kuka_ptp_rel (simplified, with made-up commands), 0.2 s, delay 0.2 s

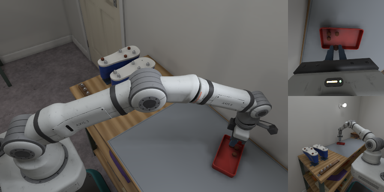R joints 28 61 51 0 68 -148, 701 -337 88, 0 0 -100, -86 -51 0, 16. Torso joints 441. Base. Camera 148 -484 810, 40 55 -73, 82 -57 2

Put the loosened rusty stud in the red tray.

PTP_REL {A1 0.03, A2 0.10, A3 -0.07, A4 -0.01, A5 -0.01, A6 -0.02}
GRIP(0.0)
